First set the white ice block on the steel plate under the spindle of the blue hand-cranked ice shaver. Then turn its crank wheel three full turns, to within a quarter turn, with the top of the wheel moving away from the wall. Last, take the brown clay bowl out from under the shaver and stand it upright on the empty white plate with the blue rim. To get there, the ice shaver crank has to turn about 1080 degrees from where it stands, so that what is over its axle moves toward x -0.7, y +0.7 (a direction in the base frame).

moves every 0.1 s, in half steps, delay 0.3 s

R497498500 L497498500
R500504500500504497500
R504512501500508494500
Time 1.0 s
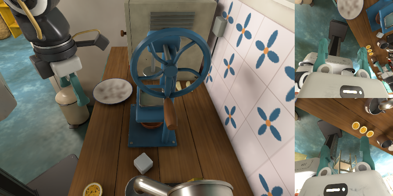C544 R458566317500600500569500428072e389476311 L432533407500600500569500428072e355497419

R509524503500516489500
R516538507499524483500
R519548506499530480500
R521550506498532479500
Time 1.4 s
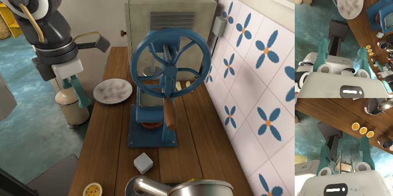C544 R459568317502600500566498425072e390476312 L432533407500600500569500428072e355497419

R521548506499534477500
R521546506499534477500
R521546506499534477500
R520548505499532477500
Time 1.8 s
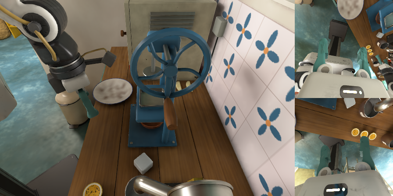C544 R464578319516599497548489413072e395476314 L432533407500600500569500428072e355497419

R521548506499532477500
R521548506499534477500
R519550506499534477500
R519550506499532477500
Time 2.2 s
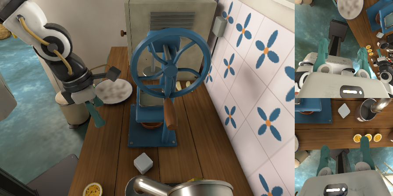C544 R469589320529595491524483404072e403477318 L432533407500600500569500428072e355497419

R520546505499532477500
R523546505498534476500
R523548505498532476500
R521552503498532476500
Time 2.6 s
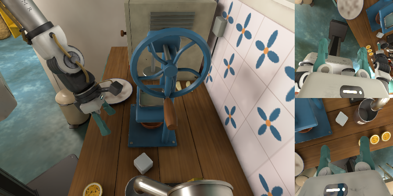C544 R473600321539590482498481402072e412484336 L432533407500600500569500428072e355497419

R520556502498534476500
R518556501498534476500
R517556502499532477500
R517560502499532477500
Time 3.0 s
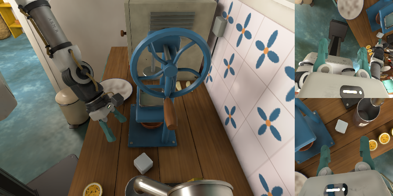C544 R478611322547583470472483406072e414502361 L432533407500600500569500428072e355497419

R517560502499532477500
R517560502499534477500
R516560504499532477500
R514560502499530480500
